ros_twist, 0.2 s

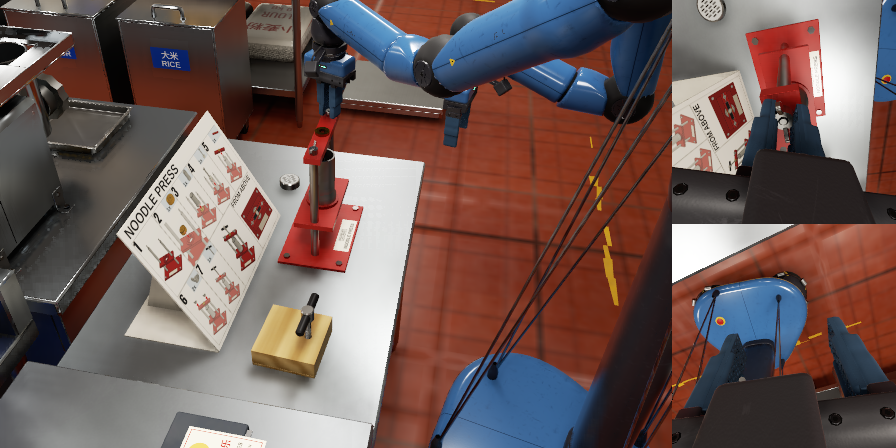R 350 -215 946, 0 0 -100, 0 -100 0, 74. L 596 -94 1003, 0 0 -100, -99 15 0, 16. Base. Camera 90 1028 1698, 31 -71 -63, -91 -41 1

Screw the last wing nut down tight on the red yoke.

right_twist: {linear: {x: 0.000, y: 0.000, z: 0.000}, angular: {x: 0.00, y: 0.00, z: 0.00}}
right_gripper: {position: 0.074}
left_twist: {linear: {x: 0.000, y: 0.000, z: 0.000}, angular: {x: 0.00, y: 0.00, z: -0.13}}
left_gripper: {position: 0.000}
cmd_vel: {linear: {x: 0.000, y: 0.000}, angular: {z: 0.00}}
